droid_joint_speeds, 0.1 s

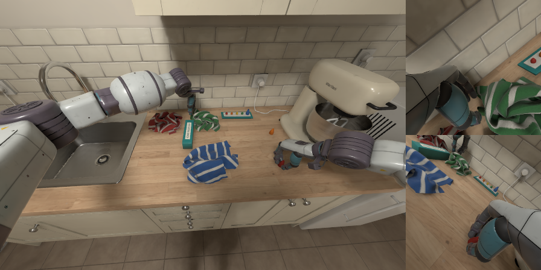R joints 62 95 -63 134 -131 41 -134, 504 -387 932, 0 1 -100, 98 22 0, 12, tips 22 39 153, 30 71 154, 5 72 154. L joints 102 26 -85 83 52 -64 53, 884 4 981, 1 0 -100, -99 17 -1, 34, tips 21 -31 153, 30 -85 154, 6 -86 154. Torso joints 484. Base. Head -5 45. Camera 195 -7 1450, 70 -6 -71, -9 -100 0

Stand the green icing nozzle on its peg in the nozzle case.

[0.00, 0.00, 0.00, 0.00, 0.00, 0.00, 0.00, 1.00, 0.000, 0.000, 0.000, 0.000, 0.000, 0.000, 0.000, 0.000, 0.000, 0.00, 0.00, 0.00, 0.00, 0.00, 0.00, 0.00, 0.71, 0.000, 0.000, 0.000, 0.000, 0.000, 0.000, 0.000, 0.000, 0.000, 0.000, 0.000, 0.000, 0.00, 0.00, 0.00]
